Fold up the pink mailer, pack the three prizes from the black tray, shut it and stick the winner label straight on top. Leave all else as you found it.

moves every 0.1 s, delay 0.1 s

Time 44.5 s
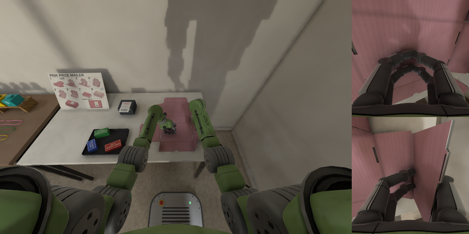C551 R548683369526596501596474501000t518503641i518519644m482519644r482504641e543619293 L494692369539592501592461502000t518509646i518500643m482498642r482507644e459620294 E500552

R503503501500500494500t500473505i500509502m500509502r500472505
R502508501500500493500t500471504i500512502m500512502r500471505
R501512501500500493500t500480502i500512502m500513502r500470503
R500513501500500493500t500488500m500510501r500476501
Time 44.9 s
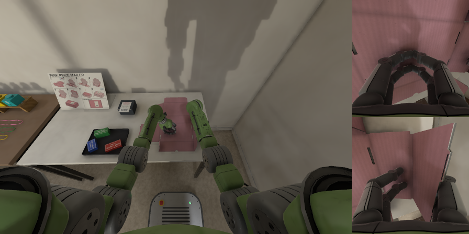C552 R549684369535594501594465501035t518475646i518527646m482527646r482481645e542619293 L494692369539592501592461502000t518509646i518500643m482498642r482507644e459620294 E500552

R499512501500500493500t500492501i500504501r500482501
R497510500500500494500r500487500
R495508500500500495500t500498501i500499500m500499500r500495501
R493506500500500495500t500504499i500491498m500491498r500507499
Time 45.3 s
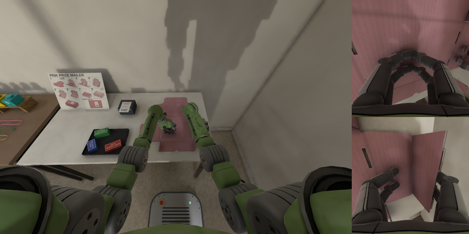C551 R549688369543590501590457501047t518469646i518533647m482534647r482466645e540620295 L494692369539592501592461502000t518509646i518500643m482498642r482507644e459620294 E500552

R492505500500500496500t500509498i500484496m500484497r500514498
R491504500500500497500t500509498i500482496m500483496r500515498
R490502501499499498500t500503499i500490497m500491498r500507499
R489501501t500492502i500508502m500507502r500492503
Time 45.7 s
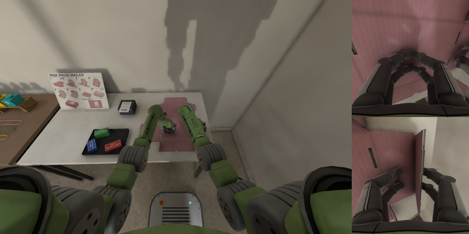C552 R546689369548588501588452501026t518479644i518522645m482522644r482480644e537620296 L494692369539592501592461502000t518509646i518500643m482498642r482507644e459620294 E500552

R492501501500500500500i500512503m500512503
Rt500489503i500511502m500511502r500491502
Rt500491502i500506501r500493501
Rt500490502i500502500r500493501
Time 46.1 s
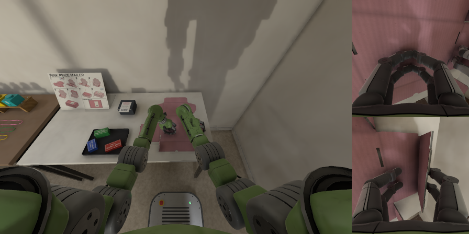C551 R543688369549587501587451501043t518475645i518535647m482535647r482474646e535619297 L494692369539592501592461502000t518509646i518500643m482498642r482507644e459620294 E500552

Rt500489502i500499500m500499500r500493501
Rt500489502i500497499m500497500r500493501
Rt500488502i500496499m500496500r500492501
R499503500499500501500t500498502i500500499m500500499r500500501
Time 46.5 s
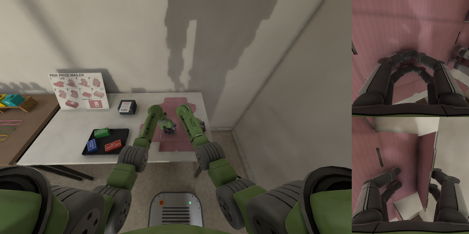C551 R544688369549587501587451501046t518473646i518536647m482536647r482472646e535619297 L494692369539592501592461502000t518509646i518500643m482498642r482507644e459620294 E500552

R502499500499500504500t500504500i500490498m500490498r500508499
R506493500499500509500t500514496i500477494m500477494r500522494
R509484500500500514500t500522491i500465488m500465488r500532487
R509476500500500517500t500517493i500473490m500473490r500524489
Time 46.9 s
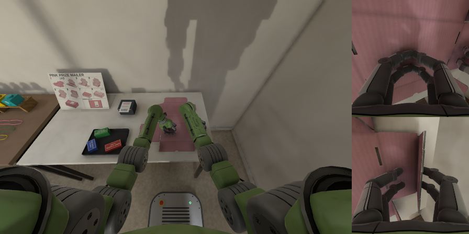C552 R545685368540592501592460501025t518482644i518523644m482523644r482485643e538619295 L495692369539592501592461502000t518509646i518500643m482498642r482507644e459620293 E500552

R507472501499500518500t500489505i500509505m500509505r500484506
R503482501499500511500i500518508m500518508r500477509
R500494501t500484506i500521508m500519507r500475508
Ri500507502m500506501r500491502
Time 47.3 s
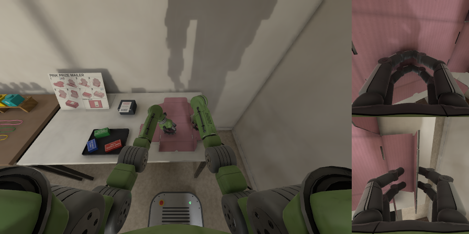C552 R546677368521598501598479501030t518477647i518524647m482524647r482478647e544616292 L494692369539592501592461502000t518509646i518500643m482498642r482507644e459620294 E500552

R500501501500500500500i500499499m500499499r500500499 L500501501500500500500
Rr500503499
Lr500466480
hold
